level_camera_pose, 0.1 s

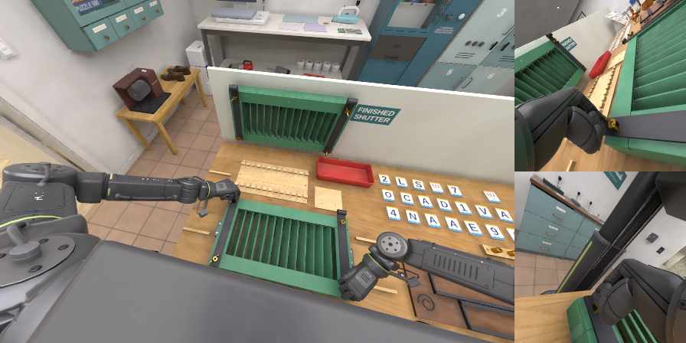R 270 629 -10, -13 96 -25, -80 -25 -54, 0, tips 18 37 68, 15 38 104, 5 36 62, -8 34 56, -19 32 50. L -92 628 316, 22 97 12, -88 25 -41, 0, tips 18 -37 68, 14 -40 105, 5 -37 62, -9 -34 56, -19 -32 50. Base. Camera 689, 0 82 57, 100 0 0
R568657248487596475420475446000t500500500i500500500m500500500r500500500l500500500 L477657329522597512412525459000t500500500i500500500m500500500r500500500l500500500 B500500500

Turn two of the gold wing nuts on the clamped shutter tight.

R567657248486596475420475446000t501501500i500501500r500499500 Ll500500501
